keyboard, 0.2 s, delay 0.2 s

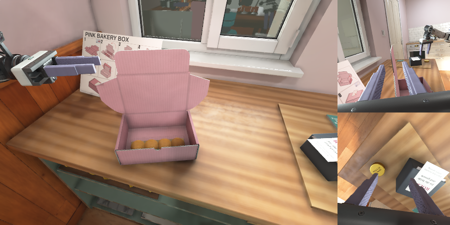R 499 324 163, 27 96 12, -36 -1 93, 79. L -213 182 412, 100 0 9, 9 -2 -100, 44. Base. Camera 454, 0 66 75, 100 0 0

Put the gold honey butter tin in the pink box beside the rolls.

R> d17 f27 s9 q1
